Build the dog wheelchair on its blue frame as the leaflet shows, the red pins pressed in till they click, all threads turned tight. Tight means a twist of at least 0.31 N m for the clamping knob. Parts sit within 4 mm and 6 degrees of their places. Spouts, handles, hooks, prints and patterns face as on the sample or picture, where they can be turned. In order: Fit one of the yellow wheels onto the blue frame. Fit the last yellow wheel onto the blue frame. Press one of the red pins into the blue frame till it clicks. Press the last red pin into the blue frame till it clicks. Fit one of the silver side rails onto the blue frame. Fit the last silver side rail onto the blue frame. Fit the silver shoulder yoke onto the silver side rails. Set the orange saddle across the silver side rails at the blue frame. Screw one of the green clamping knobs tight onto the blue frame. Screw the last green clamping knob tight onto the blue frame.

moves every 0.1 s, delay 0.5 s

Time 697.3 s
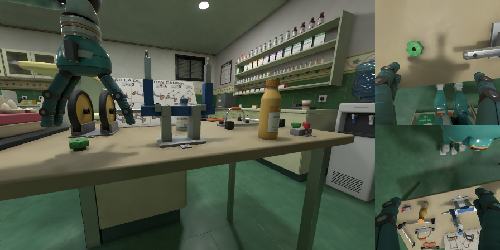C508 R545431283500600501401500486126t500425646i512574647m488574647e597410244 L449509313500600500599500514126t500575645i512426647m488426647e388460269 E492509

hold
R500496498 L500495500
R501487496501500500500e500488493 L500485499501500500500e502499499
R501477495502500500500e500478491 L500475499502500500500e504494496
R500474496e500474492 L500472500e506487493
R500481500e500479499 L500481499e508487493
R499489505499500500500e500486504 L500491500499500500500e508491493
R499499508498500500500e500495508 L500503502498500500500e506501497
R499504507e500501508 L500508501e503507501
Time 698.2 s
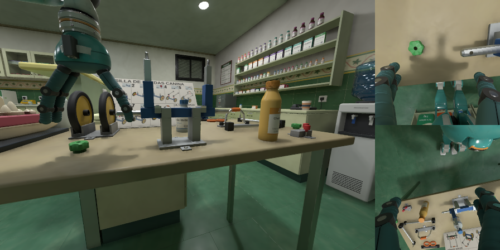C508 R545430281500600502401500486126t500425646i512574647m488574647e596411242 L449507312500600501599499514126t500575645i512426647m488426647e389463268 E492509

R500503503
hold
hold
hold
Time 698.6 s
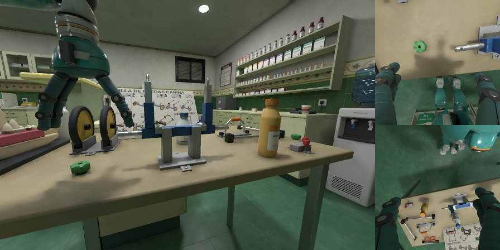C508 R545434280500600502401500486126t500425646i512574647m488574647e596414240 L449511311500600501599499514126t500575645i512426647m488426647e392470264 E492509

R502499501
R507498504502502501500
R515497509505504501500
R525497513508506501500e515504490 L500499500
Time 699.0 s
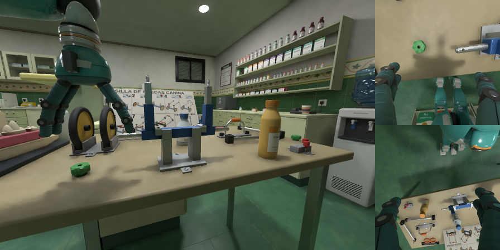C508 R545436281500600501401500486126t500425646i512574647m488574647e596415242 L449513311501600500599499514126t500575645i512426647m488426647e393472264 E492509

R534497517510507501500e520506487
R543497520512508502500e524510486
R552499524513510502500e528515486
R561502526513511501500e531519486
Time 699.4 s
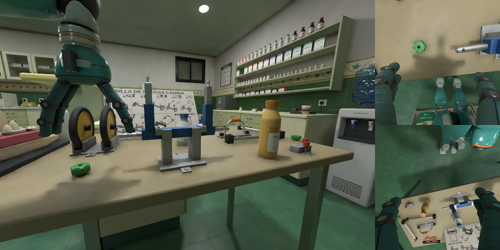C508 R547435283499600503401499488126t500425646i512574647m488574647e597415241 L449513311501600500599499514126t500575645i512426647m488426647e393472264 E492509

R567505526514511501500e533523486
R571512527514511500500e534529489
R573520529512510499500e533535494
R571527531511509498500e531539497
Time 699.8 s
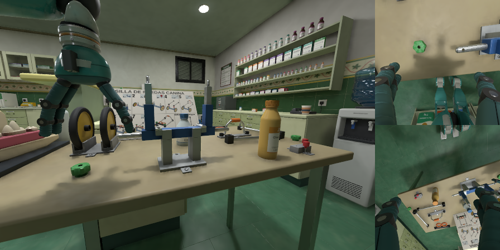C508 R563434291498598519400498499126t500425646i512574647m488574647e605418237 L449513311501600500599499514126t500575645i512426647m488426647e393471264 E492509

R566535533510507497500e528542504
R557542535508504496500e524546509
R545547538507501494500e519546515
R532551541506499492500e513546522
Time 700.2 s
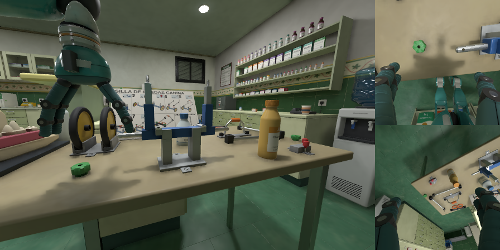C508 R592438303501593537401495515126t500425646i512574647m488574647e619428231 L449513311501600500599499514126t500575645i512426647m488426647e393472265 E492509

R516550545505496491500e507545527
R502545547505493490500e501541531
R489542547504491489500e495537534 Le500501500
R478535546504489488500e490532534
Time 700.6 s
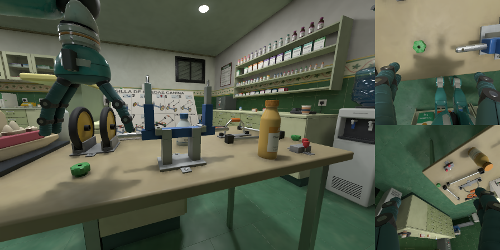C508 R616451316507588548403496522126t500425646i512574647m488574647e631446232 L449513311501600500599499514126t500575645i512426647m488426647e392471264 E492509

R469528544505488488500e487526533
R464521539506488489500e485521530
R462517534505489489500
R464507528506490490500 L500498500500500500500
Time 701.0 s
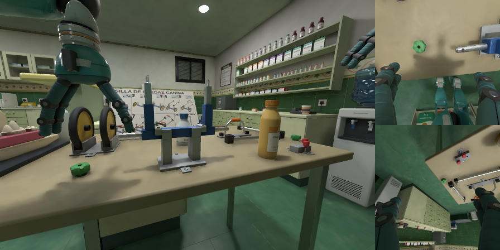C508 R624474337515582555401508515126t500425646i512574647m488574647e635465243 L449513311500600500599500514126t500575645i512426647m488426647e392472264 E492509

R467507523505490492500
R473504517504492494500
R480501511503495495500
R489501506502497497500
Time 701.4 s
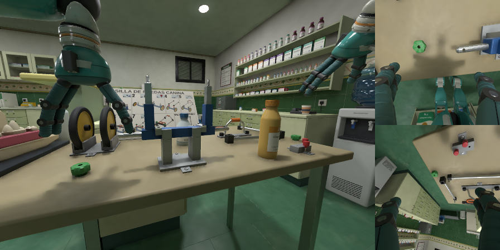C508 R611486356518575563403525499126t500425646i512574647m488574647e629477258 L449513311500600500599500514126t500575645i512426647m488426647e393472264 E492509

R496500502
hold
hold
L499500501501500500500t500495500i500505500m500505500
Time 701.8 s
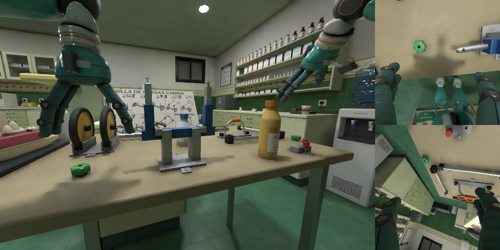C508 R598488364518569570407536489126t500425646i512574647m488574647e623482267 L449513311500600499599500514126t500575645i512426647m488426647e393472264 E492509

L497499502t500488500i500512500m500512500e497493498
L495499503503499501500t500488500i500512500m500512500e496489496
L493498505505499502500t500490500i500511500m500511500e494490495
L490497507507499502500t500493500i500511500m500511500
L487499509508498503500t500494500i500511500m500511500
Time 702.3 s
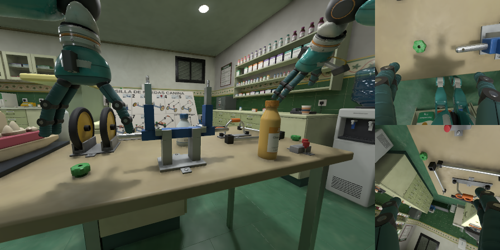C508 R595488366518567572409538487126t500425646i512574647m488574647e622482268 L449513311500600500599500514126t500575645i512426647m488426647e393472264 E492509

L484497511510498503500t500495500i500511500m500511500
L482497512512498503500t500494500i500511500m500511500
L480497513513498504500t500493500i500511500m500511500
L479497514514497504500t500492500i500511500m500511500
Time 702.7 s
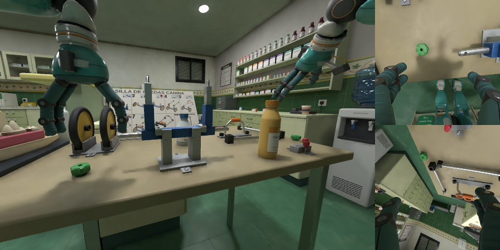C508 R595487366518567572408538487126t500425646i512574647m488574647e622482268 L447512313499600504599500515106t500562646i512439647m488439647e391468263 E492509

L479497514514497504500t500491500i500512500m500512500
L479497514514497504500t500491500i500505500m500505500
L479497515514498504500t500491500i500505500m500505500
L479498515515498504500t500491500i500503500m500503500
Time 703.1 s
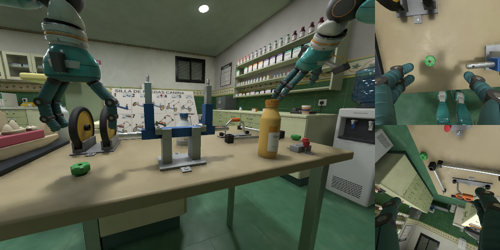C508 R595487366518567572408538487126t500425646i512574647m488574647e622482268 L441511317495598518598502518086t500556646i512452647m488452647e387467259 E492509

L479498514515498503500t500498500i500501500m500501500
L478498514514498503500t500492498i500509498m500509498
L478497515514498503500t500496500i500501500m500501500
L479498514514498503500t500493499i500505499m500505499
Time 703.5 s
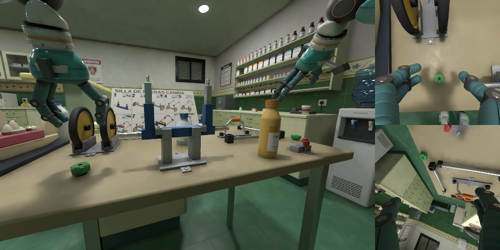C508 R595487366518567572408538487126t500425646i512574647m488574647e622482268 L431510324488592537597504523064t500546646i512464647m488464647e382467254 E492509

L481498513513498503500t500498500i500497500m500497500
L484498512512498503500i500498500m500498500
L486499510510499502500
L488499508508499501500
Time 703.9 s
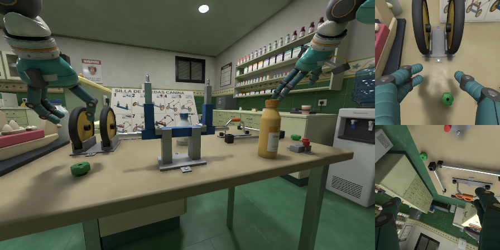C508 R595487366518567572408538487126t500425646i512574647m488574647e622482268 L422509331482581556596503527054t500538646i512467647m488467647e377468248 E492509

L490499507507499501500
L492499505505499501500
L495500503503500501500
L497500502502500501500
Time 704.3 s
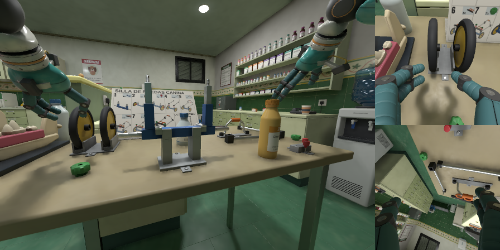C508 R595487366518567572408538487126t500425646i512574647m488574647e622482268 L415508337478570568596502530047t500533645i512469646m488469646e374470244 E492509

hold
hold
L500500500
hold
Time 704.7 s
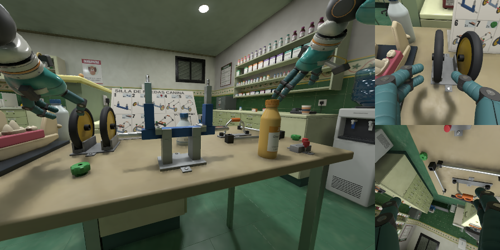C508 R595487366518567572408538487126t500425646i512574647m488574647e622482268 L409507340475560576595500531048t500533645i512468646m488468646e372472242 E492509

L500500501t500496500i500504500m500504500
L500502503i500505500m500505500
L500504505501500499500t500496500
L499507509t500496500i500505500m500505500
L498509512501500499500t500496500i500504500m500504500
L497510513500500499500t500496500i500504500m500504500
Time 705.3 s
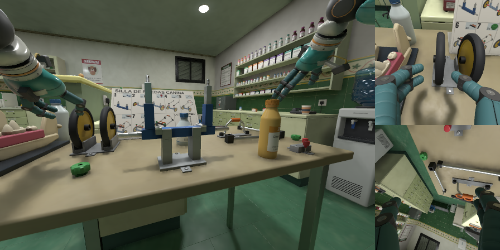C508 R595487366518567572408538487126t500425646i512574647m488574647e622482268 L408507341475559577595500531048t500533645i512468646m488468646e372472241 E492509

L497510512t500496500i500504500m500504500
L496510512t500496500i500504500m500504500
L496509511t500496500i500504500m500504500
L497506509t500496500i500504500m500504500
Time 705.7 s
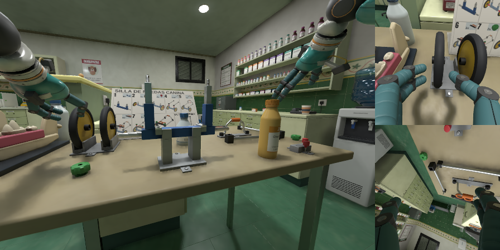C508 R595487366518567572408538487126t500425646i512574647m488574647e622482268 L408509344475558577595499531038t500528645i512474646m488474646e373473242 E492509

L498504506t500496500i500504500m500504500
Lt500496500i500504500m500504500
Lt500496500i500504500m500504500
Lt500496500i500504500m500504500
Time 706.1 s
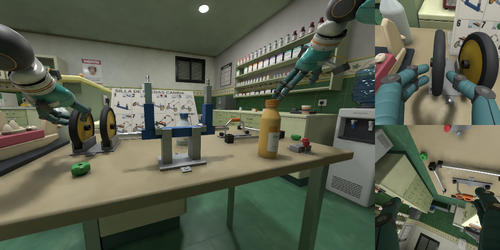C508 R595487366518567572408538487126t500425646i512574647m488574647e622482268 L407513349476559577595498531028t500523645i512478646m488478646e374476245 E492509

Lt500496500i500504500m500504500
Lt500496500i500504500m500504500
Lt500496500i500504500m500504500
Lt500496500i500504500m500504500
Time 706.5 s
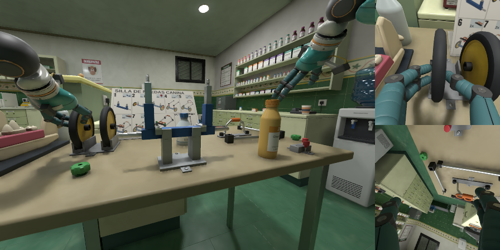C508 R595487366518567572408538487126t500425646i512574647m488574647e622482268 L406515352476559577595498531019t500519645i512483646m488483646e375478246 E492509

Lt500496500i500504500m500504500
Lt500501500i500505500m500505500
Lt500495497i500504498m500504498
Lt500482491i500512494m500513494
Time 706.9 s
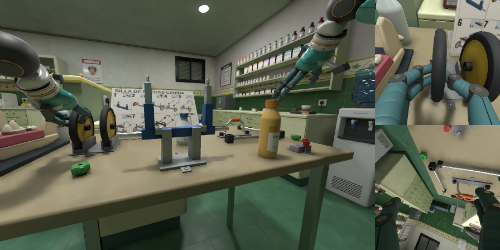C508 R595487366518567572408538487126t500425646i512574647m488574647e622482268 L406515351476559577595498531010t500514645i512487646m488487646e375478246 E492509

Lt500471483i500519489m500520489
Lt500470482i500522488m500522488
hold
L500499500m500523488
L500496500e500494499
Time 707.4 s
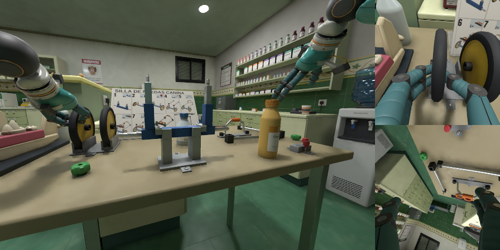C508 R595487366518567572408538487126t500425646i512574647m488574647e622482268 L406515351476559577595498531005t500513645i512491646m488490646e375478246 E492509

L500492500
L500484500
L500480499
L501473499
L502471497
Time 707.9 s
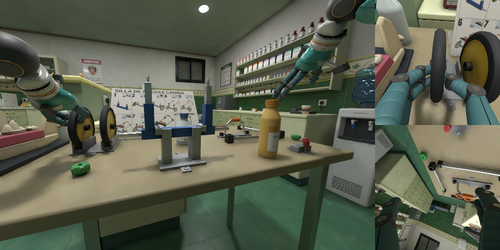C508 R595487366518567572408538487126t500425646i512574647m488574647e622482268 L406515351476559577595498531002t500510644i512491646m488491646e375478246 E492509

L507474488499501499500
L514480477497501499500
L521486465496500499500
L527489457495500498500
